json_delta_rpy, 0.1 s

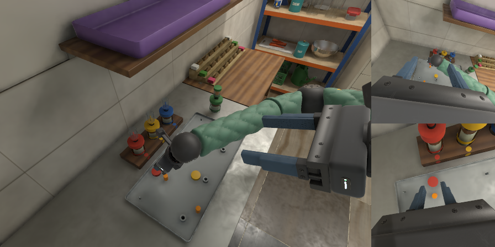R 892 -46 95, 53 1 -85, 0 -100 -1, 38. L 605 8 487, 88 -3 -47, -3 -100 1, 75. Base. Camera 599 232 725, 37 -57 -73, -84 -54 -1

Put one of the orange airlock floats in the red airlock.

{"right": {"position": {"x": -7.6, "y": 1.9, "z": -8.5}, "rotation": {"roll": -0.1, "pitch": -0.6, "yaw": 0.0}}}
